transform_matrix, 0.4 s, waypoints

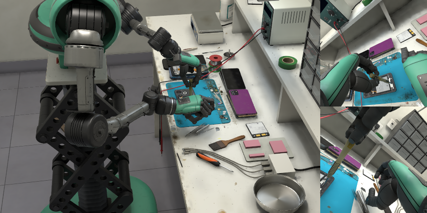R 398 -94 815, 62 1 -79, 79 2 62, 16, tips 17 25 106, 17 68 107, 6 44 74, -10 41 66, -21 39 60. L 356 7 891, 2 0 -100, -96 -27 -2, 5, tips 15 -38 124, 24 -57 125, 6 -58 125, -10 -43 56, -22 -42 51. Base. Camera 75 -1509 1888, 9 81 -58, 99 -12 -1
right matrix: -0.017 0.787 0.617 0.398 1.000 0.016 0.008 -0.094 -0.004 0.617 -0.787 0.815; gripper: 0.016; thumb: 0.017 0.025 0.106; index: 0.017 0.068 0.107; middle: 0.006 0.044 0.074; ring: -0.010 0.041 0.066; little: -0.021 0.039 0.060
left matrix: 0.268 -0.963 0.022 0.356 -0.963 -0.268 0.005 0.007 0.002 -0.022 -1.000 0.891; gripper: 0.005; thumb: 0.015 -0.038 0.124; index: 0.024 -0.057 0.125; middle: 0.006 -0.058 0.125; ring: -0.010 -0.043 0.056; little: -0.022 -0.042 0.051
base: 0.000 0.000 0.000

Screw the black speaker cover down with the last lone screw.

right matrix: -0.018 0.787 0.617 0.398 1.000 0.016 0.008 -0.094 -0.004 0.617 -0.787 0.815; thumb: 0.017 0.025 0.107; index: 0.017 0.068 0.108; middle: 0.006 0.044 0.073
left matrix: 0.270 -0.962 0.024 0.355 -0.963 -0.270 0.027 0.007 -0.020 -0.031 -0.999 0.892; gripper: 0.000; thumb: 0.016 -0.047 0.121; index: 0.023 -0.051 0.123; middle: 0.006 -0.054 0.123; little: -0.022 -0.042 0.052
